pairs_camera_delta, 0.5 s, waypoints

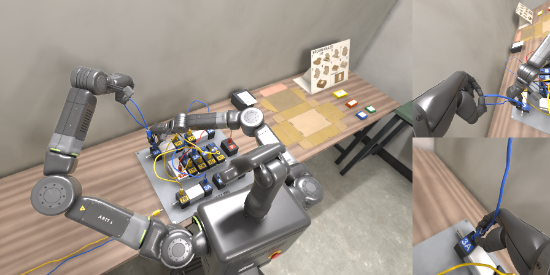R -252 28 1204, -26 69 67, -84 -50 19, 8, tips 15 36 124, 24 59 125, 6 58 126, -11 43 56, -22 42 51. L -281 -140 884, -4 49 87, -29 83 -48, 0, tips 17 -38 107, 19 -52 109, 7 -45 63, -10 -43 56, -22 -42 51. Base. Camera 1863, 10 -64 -76

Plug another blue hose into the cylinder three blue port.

R: position x=+0 y=+14 z=+15 rotation rx=-0.1 ry=+0.2 rz=-0.1 grip=-8 thumb thumb_x=+1 thumb_y=+22 thumb_z=-9 index index_x=-3 index_y=-12 index_z=-5 middle middle_x=+0 middle_y=-11 middle_z=-6 ring ring_x=+0 ring_y=+0 ring_z=+0 little little_x=+1 little_y=-1 little_z=+0 | L: position x=+0 y=+0 z=+0 thumb thumb_x=+1 thumb_y=-9 thumb_z=-5 index index_x=+2 index_y=+9 index_z=-6 middle middle_x=+0 middle_y=+0 middle_z=+1 ring ring_x=+0 ring_y=+0 ring_z=+0 little little_x=+0 little_y=+0 little_z=+0 | base forward=+0 left=+0 turn_left=+0.0
